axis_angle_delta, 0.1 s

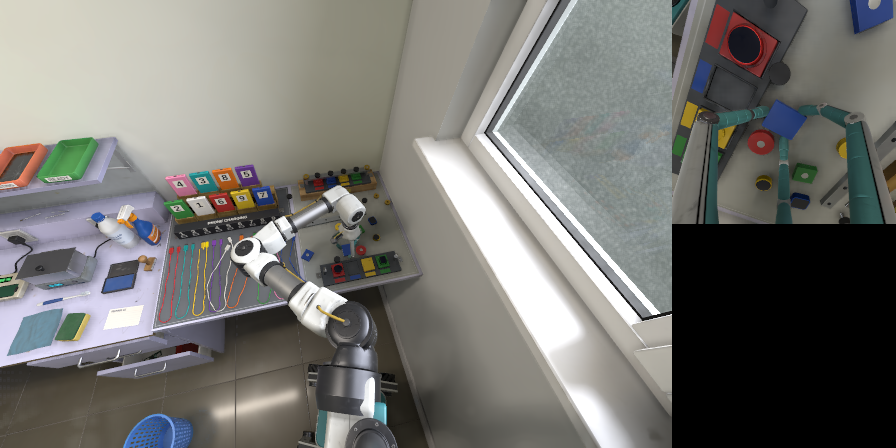R 84 -605 14, 0 0 -100, 32 -95 0, 51, tips 0 -31 199, 28 16 199, -27 16 200. Base. Head -84 56. Camera 81 -81 997, 6 -55 -83, -99 -11 0

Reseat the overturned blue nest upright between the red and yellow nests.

position: 0.0 0.0 -0.1; rotation: -0.60 -0.20 0.77 0.2; gripper: 5.3; thumb: 0.0 -0.1 0.0; index: 0.1 0.1 0.0; middle: -0.1 0.1 0.0
base: 0.0 0.0 0.0
head: 0.1 0.0
